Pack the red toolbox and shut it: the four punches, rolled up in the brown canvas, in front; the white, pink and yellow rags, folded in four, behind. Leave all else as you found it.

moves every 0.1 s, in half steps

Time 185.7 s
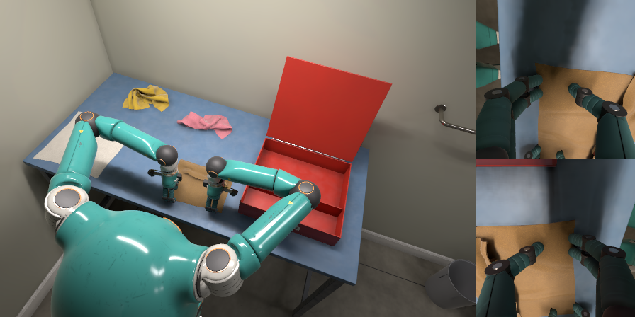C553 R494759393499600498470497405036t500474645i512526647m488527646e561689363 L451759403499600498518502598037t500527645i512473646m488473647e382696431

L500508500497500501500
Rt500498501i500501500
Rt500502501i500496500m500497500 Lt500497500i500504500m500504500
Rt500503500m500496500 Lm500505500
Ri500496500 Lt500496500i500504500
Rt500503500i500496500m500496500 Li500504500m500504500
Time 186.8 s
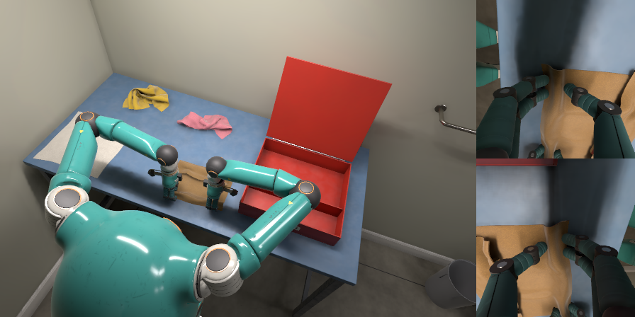C553 R494759393499600498470498405020t500480645i512516646m488517647e561689363 L451759403499600497518503598020t500520645i512483646m488483647e382696431

Rt500504500i500496500m500495500 Lt500496500i500505500m500505500
Rt500504500i500496500m500495500 Lt500496500i500505500m500505500
Ri500496500m500495500 Li500504500m500504500
Rt500503501i500496501 L498508499t500497501i500504500m500504500
Rt500503501i500496501m500496501 Lt500497501i500504501m500504501
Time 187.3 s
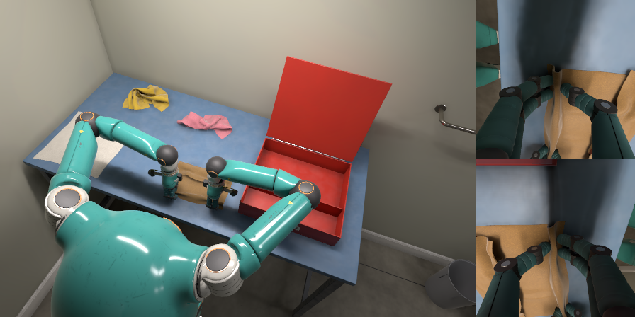C553 R494759393499600498470497405007t500485645i512509646m488510646e561689363 L451759403499600497518503598008t500515645i512490646m488490646e382696431

Rt500503501i500496501m500496501 Lt500497501i500504501m500504501
Rt500504500i500495500m500495500 Lt500496500i500505500m500505500
Rt500504500i500495500m500495500 Lt500496500i500505500m500505500
Rt500504500i500495500m500495500 Lt500496500i500505500m500505500
Rt500499500i500495500m500495500 Lt500501500i500505500m500505500
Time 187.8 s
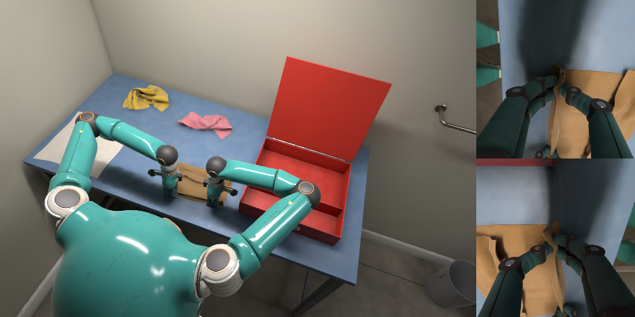C553 R494759393499600497470497405000t500488646i512504647m488504647e561689363 L451759403499600497518503598000t500512646i512495647m488496647e382696431

R501512498t500503499i500497499m500497499 Lt500497499i500503499m500503499
Rt500510497i500493497m500493497 Lt500490496i500507496m500507496
Rt500515494i500490495m500490495 Lt500484493i500511494m500510494
Rt500516493i500489494m500489494 Lt500483493m500511495
Li500511495
Lt500485493
Lm500511495
hold
R502510496
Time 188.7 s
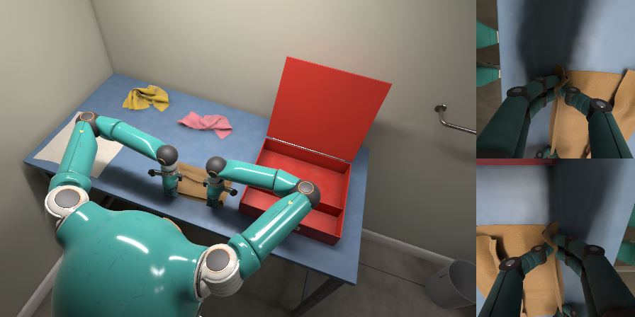C553 R493759393499600497470497405000t500490645i512503646m488503646e561689363 L451759403499600497518503598000t500510645i512497646m488497646e382696431

R501504498497500501500e500494500 L497500501
R500496500495500502500 L497490501496502503500
R501484503495502502500 L498478504495504502500
R500474504495502502500 L500468504495504502500
R502472505 L501464507495504502500
